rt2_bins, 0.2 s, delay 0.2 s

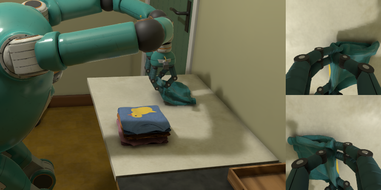R 549 -17 849, 7 -1 -100, -99 9 -8, 0, tips 0 -9 142, 12 8 145, -12 9 145. L 556 88 848, 7 1 -100, 100 -7 7, 0, tips 0 8 143, 12 -8 145, -12 -8 145. Base. Camera 135 -1285 1418, 24 88 -41, 97 -23 6

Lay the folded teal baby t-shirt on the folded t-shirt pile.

0 130 128 140 128 129 128 255 128 129 127 128 128 128 128 128 128 129 128 140 129 130 128 255 128 128 128 128 128 128 128 128 128 128 128 128
